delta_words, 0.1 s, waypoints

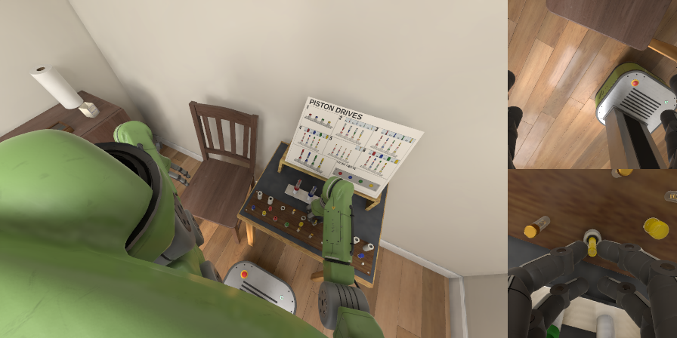R 269 784 268, 0 100 0, -100 0 9, 6, tips 18 -11 147, 18 12 147, -18 12 147, -18 -12 146. L -338 638 365, 0 100 0, 100 0 4, 126, tips 18 74 147, 18 -74 147, -18 -74 147, -18 74 147. Base. Camera 822, 0 84 55, 100 0 0

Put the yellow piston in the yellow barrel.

R left 1 close 6t500504500i500496500m500496500r500503500 L right 0 tipaway 0 B499500500
